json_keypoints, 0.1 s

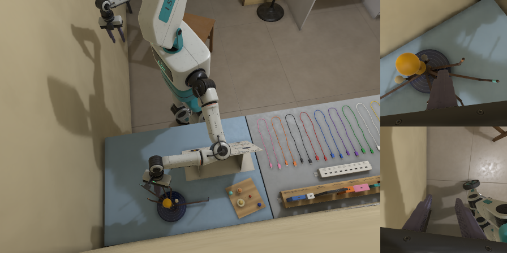R 240 -460 301, 0 0 -100, -87 49 0, 52. L 501 494 173, 29 27 -92, 69 -73 0, 0. Base. Camera 393 752 1395, -18 -37 -91, -85 53 -5
{"right": {"points": [240.0, -460.1, 420.8, 271.4, -477.6, 300.9, 209.0, -442.5, 300.8]}, "left": {"points": [466.6, 462.0, 283.0, 508.0, 486.6, 172.7, 494.3, 501.2, 172.6]}, "base": [0.0, 0.0, 0.000]}

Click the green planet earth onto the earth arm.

{"right": {"points": [240.3, -460.3, 420.8, 271.6, -477.8, 300.9, 209.2, -442.7, 300.8]}, "left": {"points": [466.6, 461.6, 278.3, 507.9, 486.2, 167.9, 494.0, 501.0, 167.8]}, "base": [0.1, 0.0, 0.000]}
